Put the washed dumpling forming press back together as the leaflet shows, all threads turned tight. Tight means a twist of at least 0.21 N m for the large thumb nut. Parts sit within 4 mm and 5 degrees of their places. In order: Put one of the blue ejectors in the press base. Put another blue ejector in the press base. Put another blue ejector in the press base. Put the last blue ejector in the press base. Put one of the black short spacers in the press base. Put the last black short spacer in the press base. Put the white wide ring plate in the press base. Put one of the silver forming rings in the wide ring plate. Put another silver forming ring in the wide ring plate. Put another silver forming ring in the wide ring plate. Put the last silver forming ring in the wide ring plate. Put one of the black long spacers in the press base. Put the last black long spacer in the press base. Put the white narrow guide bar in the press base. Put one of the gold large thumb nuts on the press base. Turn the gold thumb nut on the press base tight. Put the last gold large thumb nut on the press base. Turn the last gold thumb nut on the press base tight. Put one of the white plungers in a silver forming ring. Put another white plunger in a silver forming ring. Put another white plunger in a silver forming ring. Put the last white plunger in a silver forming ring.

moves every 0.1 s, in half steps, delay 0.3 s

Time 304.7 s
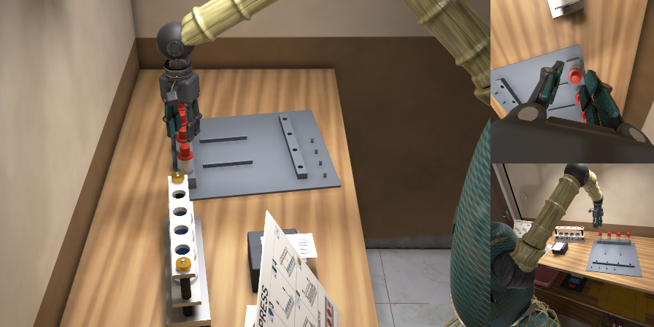C536 R462725600500600499408501540040e570614599

R500510500502500499500
R500506500
hold
hold
hold
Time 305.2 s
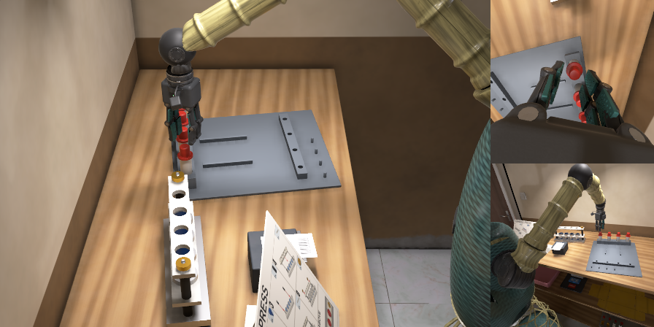C536 R462730603500600500408500538040e568617600

hold
hold
R500498497
hold
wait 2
R496524501500500500497
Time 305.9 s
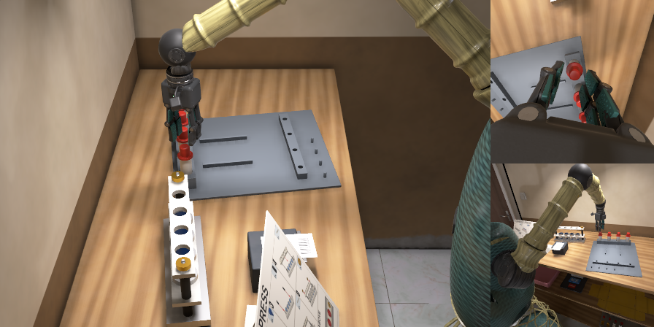C536 R463730603500600500408500538040e568616600

R492546503
R492552503
R497542502
R502524499
R502510499e500506510
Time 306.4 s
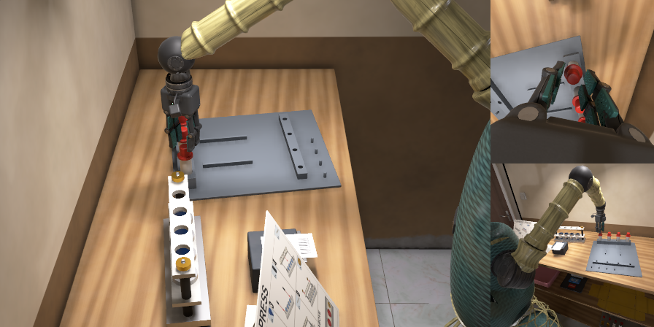C536 R461739603501600500408501538037e565620600

Re503502510
R500502500
hold
R500498497500500500463
R500498500
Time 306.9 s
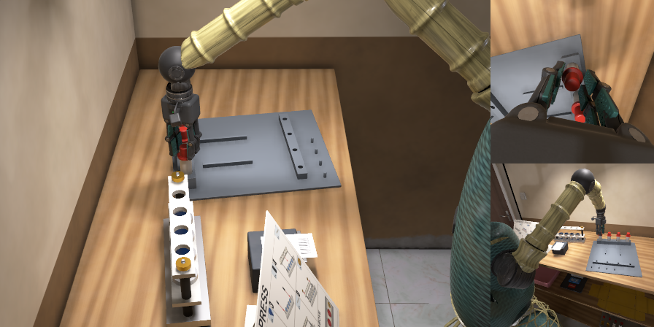C536 R461741604500600500408500538037e564622601

hold
hold
hold
hold
hold
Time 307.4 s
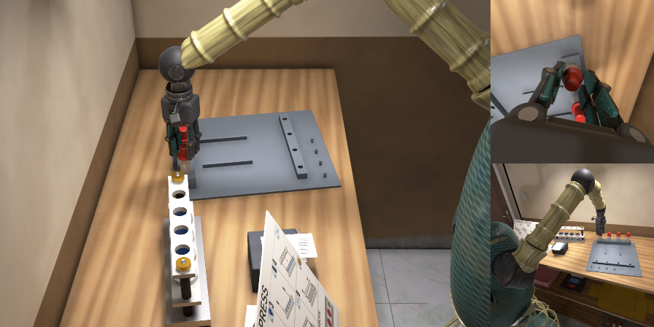C536 R461741604500600500408500538031e564622602

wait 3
R500472500
R502440499
R500410497
R501396494e532462493
R501394482e532462489
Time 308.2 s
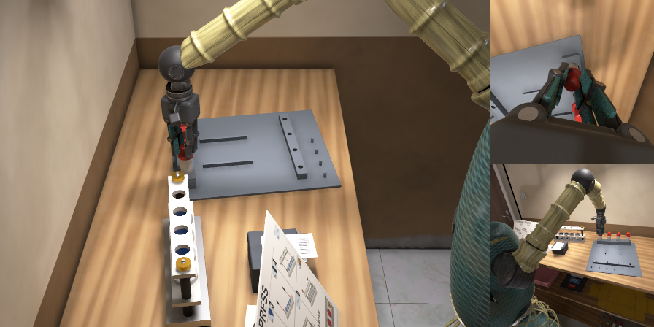C536 R461737604500600500408500538023e566619601

R500400467e526462478
R501410444500494500500
R503424425500488500500
R502442410500486500500
R504454402500486500500e506478458
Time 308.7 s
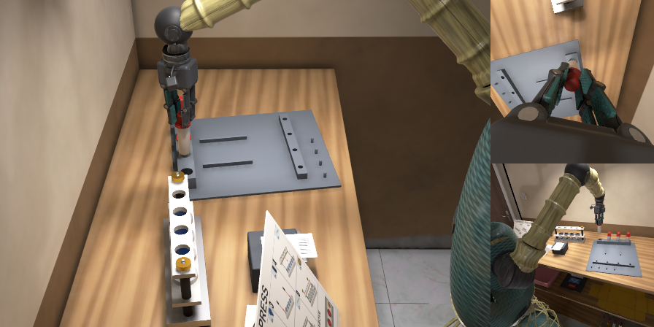C536 R461710598500600500407500538023e574608596

R503464398499486498500e501484459
R504466396499486498500e499484456
R504470396500486500500e498484454
R504472399500486500500e499488456
R502488416500488500500
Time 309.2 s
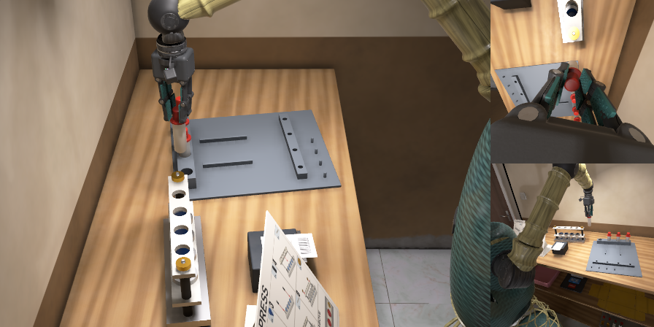C536 R462695570500600500403500524023e576602583

R502506436497492500500
R502516466497496500500
R502518489
R500514497
hold
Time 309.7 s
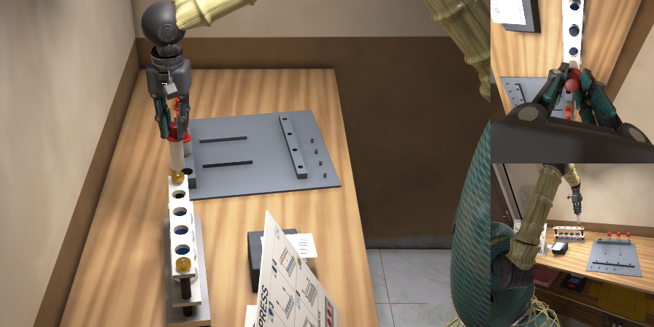C536 R463694550500600500401500515023e574600574

R502502499
hold
hold
hold
R499506488499500498500
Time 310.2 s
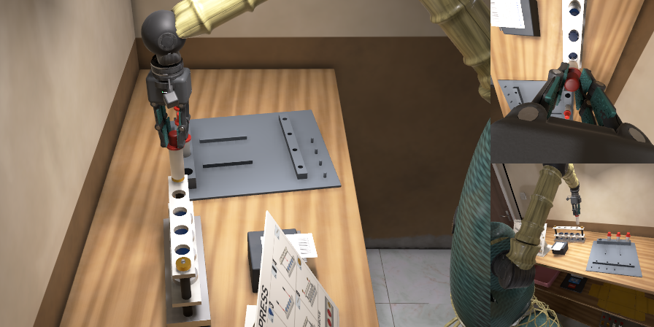C536 R463696549500600500401500515023e574601574

R497514480498500497500
R497520482
R498522491
R502522499
R502520499e495506506
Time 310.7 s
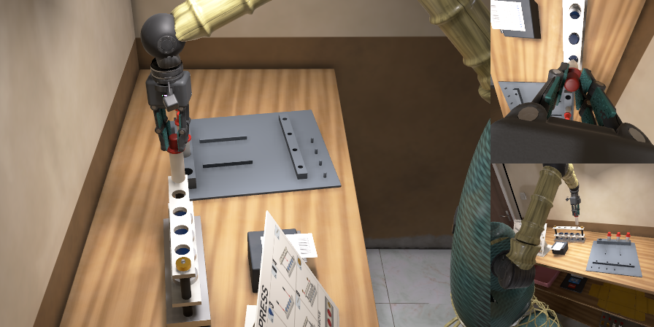C536 R462698547501600499401501515023e572602572

R500520500e492508506
R500520500e492506503
R502520499e494506502
R502518499
hold
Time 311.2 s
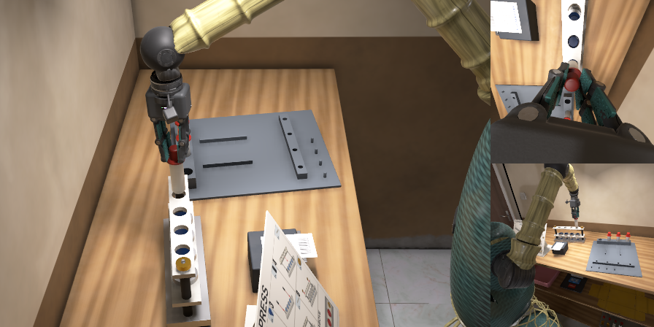C536 R462704546501600499401502515023e570604573

R500502500
hold
hold
R502522499
R502546499
R500562500
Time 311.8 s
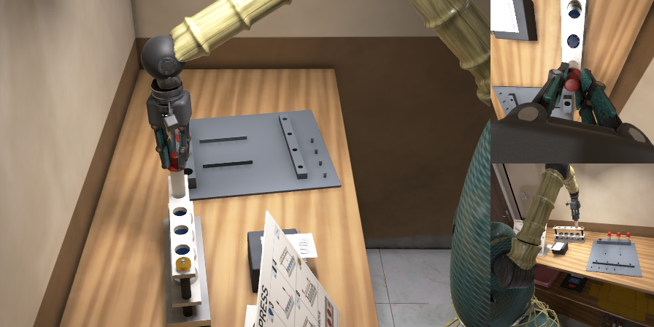C536 R462707546501600499401501515023e569605573

R500564500e477522502
R500556500e481520504
R500542500e486516501
R502528499e490512500
R502518499
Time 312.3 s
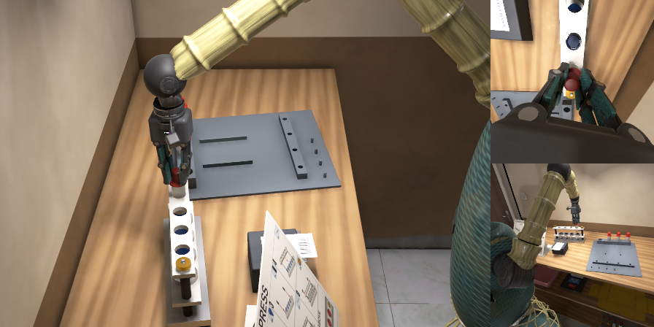C536 R462721546502600498401502514023e564609573

hold
R500506500
hold
hold
R500506500500500500510
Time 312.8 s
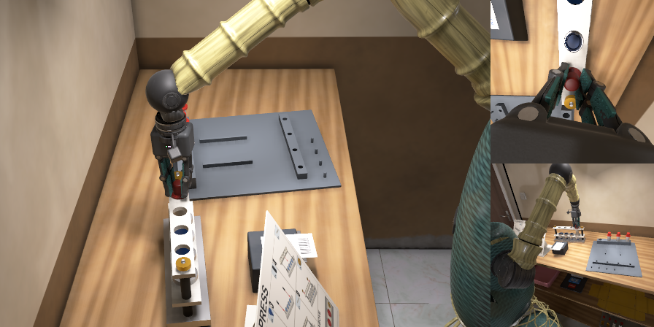C536 R462726546501600499401501515023e563611573

hold
hold
hold
R502484499
R500458500
R499432506
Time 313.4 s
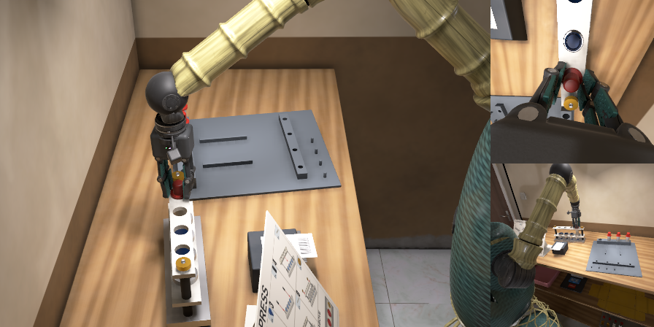C536 R462727546501600499401501515033e563611573

R500412517e530472513
R498424544500500500507e526480528
R496462578e518494544
R493498600e508510554
R492518606500498500500e503516558
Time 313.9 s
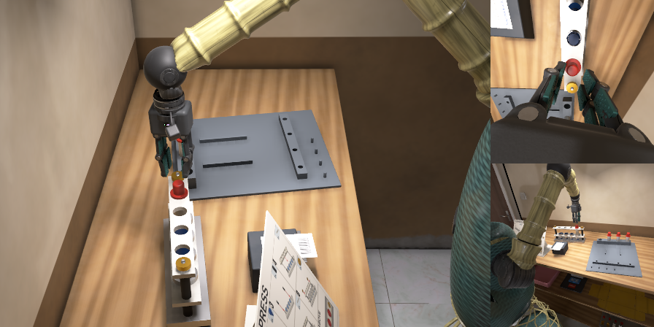C536 R462710551501600499401501515037e569605576

R496524604e502518556
R496522604e502520556
R496522604503500500500e501524554
R494524605
R494524605501500502500
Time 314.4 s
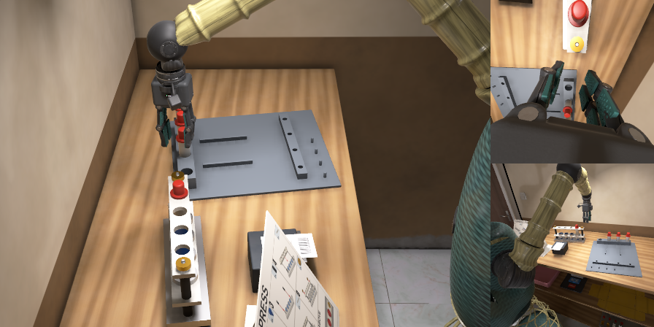C536 R461713579501600498401501514040e570610591

R496524604
R494522602501498502500e501530552
R494524602e501534552
R495528589e499534541
R497536562e495530529
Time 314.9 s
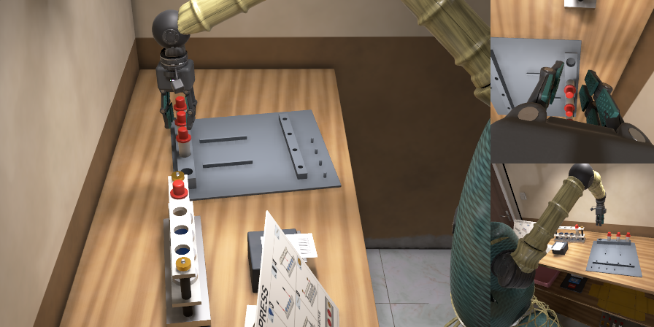C536 R460720608500600499401500513040e571617606

R498534537e494522519
R499526516
R500516503
R502508499
R502504499
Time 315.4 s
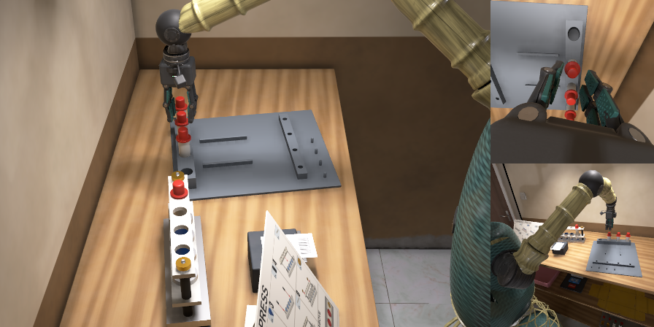C536 R459729624500600499401500513040e569625613

hold
hold
hold
R497524500501500502497
R497550500
R499556498
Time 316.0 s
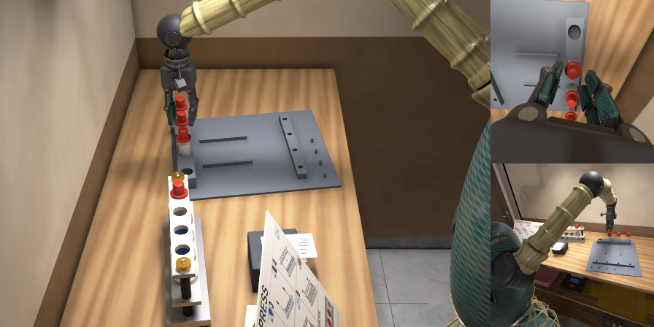C536 R460730624500600500401500513040e569625613

R499542498
R502522499e495512506
R502512499e498508507
Re500504503
hold
